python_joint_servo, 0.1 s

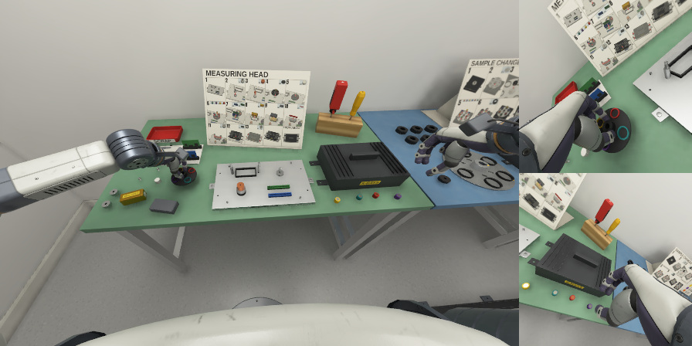R joints 95 105 -77 128 78 -75 37, 395 -455 190, 0 0 -100, 98 -21 0, 26, tips 15 26 124, 23 67 125, 6 67 125, -10 40 66, -21 39 60. L joints 81 61 -88 117 52 -64 58, 545 229 56, 0 0 -100, -99 12 0, 8, tips 15 -30 124, 16 -62 125, 6 -44 66, -10 -40 58, -21 -40 53. Torso joints 621. Base. Head -5 49. Camera 127 -6 509, 65 -5 -76, -8 -100 0
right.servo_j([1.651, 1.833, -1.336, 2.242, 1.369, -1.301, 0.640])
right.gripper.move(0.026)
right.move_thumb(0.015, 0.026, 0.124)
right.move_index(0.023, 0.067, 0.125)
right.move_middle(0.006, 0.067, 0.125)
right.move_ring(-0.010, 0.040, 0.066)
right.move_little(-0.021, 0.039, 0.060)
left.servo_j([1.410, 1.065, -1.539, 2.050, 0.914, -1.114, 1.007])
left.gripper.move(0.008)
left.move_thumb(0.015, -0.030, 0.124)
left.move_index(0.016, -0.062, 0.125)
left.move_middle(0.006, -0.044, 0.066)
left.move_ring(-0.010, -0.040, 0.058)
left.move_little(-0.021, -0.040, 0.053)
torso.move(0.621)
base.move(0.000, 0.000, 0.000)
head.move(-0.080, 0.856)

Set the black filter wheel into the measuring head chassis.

right.move_index(0.024, 0.067, 0.125)
left.servo_j([1.410, 1.064, -1.539, 2.051, 0.916, -1.115, 1.006])
left.gripper.move(0.000)
left.move_thumb(0.016, -0.041, 0.121)
left.move_index(0.017, -0.051, 0.122)
left.move_middle(0.006, -0.044, 0.063)
left.move_ring(-0.010, -0.041, 0.057)
left.move_little(-0.021, -0.041, 0.052)
